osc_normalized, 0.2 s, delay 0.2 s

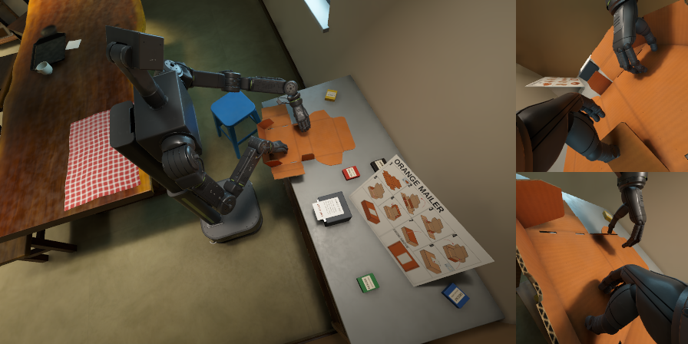R 425 -35 15, 0 0 -100, 97 25 0, 47, tips 13 11 104, 18 69 105, 4 71 105, -10 71 102, -23 73 92. L 585 48 54, 17 -15 -97, 5 99 -14, 49, tips 13 -9 105, 17 -70 105, 4 -71 105, -10 -71 102, -23 -73 92. Base. Camera 305 -661 1119, -1 45 -89, 95 -27 -14

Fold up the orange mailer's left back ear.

[0.000, 0.000, 0.000, 0.000, 0.000, 0.000, -0.33, -0.006, -0.003, 0.003, 0.005, 0.006, -0.001, 0.000, 0.000, 0.000, 0.000, 0.000, 0.000, 0.000, 0.000, 0.000, 0.005, -0.005, -0.009, 0.000, 0.000, 0.000, -0.19, 0.000, 0.000, 0.000, 0.000, 0.000, 0.000, 0.000, 0.000, 0.000, 0.000, 0.000, 0.000, 0.000, 0.000, 0.000, 0.000, 0.000, 0.000]
